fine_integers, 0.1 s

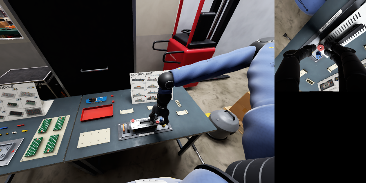R 491 -249 111, 0 0 -100, 72 69 0, 24, tips 0 -24 176, 15 22 178, -15 23 178. Base. Head -12 43. Camera 137 -24 778, 71 -14 -68, -20 -98 0
49064,-24896,11071,12368,28860,-41,2389,0,-2387,17633,1517,2158,17806,-1517,2345,17816,0,0,0,-2016,7493

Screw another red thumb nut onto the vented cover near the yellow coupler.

49163,-25004,11145,5963,30833,-21,2662,0,-2508,17657,1517,2342,17825,-1517,2355,17811,1,1,-1,-2035,7497
